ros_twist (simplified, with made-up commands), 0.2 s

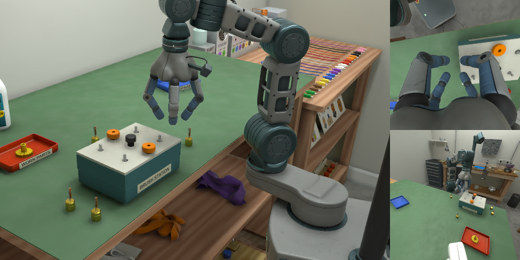R 443 78 1196, 0 0 -100, 95 31 1, 40, tips 0 -29 157, 29 0 157, 0 30 158, -30 0 157. Base. Camera 150 1064 1653, 21 -87 -44, -97 -26 5

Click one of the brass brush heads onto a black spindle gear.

twist: {linear: {x: -0.019, y: -0.113, z: -0.040}, angular: {x: -0.01, y: 0.01, z: 1.83}}
gripper: {position: 0.040}
thumb: {thumb_x: 0.000, thumb_y: 0.000, thumb_z: 0.000}
index: {index_x: 0.000, index_y: 0.000, index_z: 0.000}
middle: {middle_x: 0.000, middle_y: 0.000, middle_z: 0.000}
ring: {ring_x: 0.000, ring_y: 0.000, ring_z: 0.000}
cmd_vel: {linear: {x: 0.000, y: 0.000}, angular: {z: 0.00}}
